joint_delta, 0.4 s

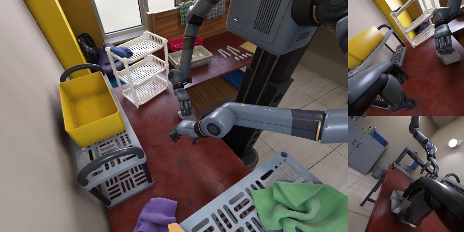R joints -1 51 -62 84 -23 35 36, 312 -112 30, 11 47 -87, 21 85 48, 36, tips 17 19 124, 26 72 125, 6 72 125, -15 72 121. L joints 30 65 -71 118 43 -29 11, 451 113 153, 3 -4 -100, -52 85 -4, 52, tips 17 -12 124, 27 -81 125, 6 -81 124, -16 -81 121. Torso joints 800. Base. Camera 666 444 743, -29 -59 -75, -88 47 -3

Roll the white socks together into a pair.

R499489502482506515489486t500506500i499491500m500491500r500492500 L501500500500501500500499t500500500i500500500m500499500r500500500 B500500500
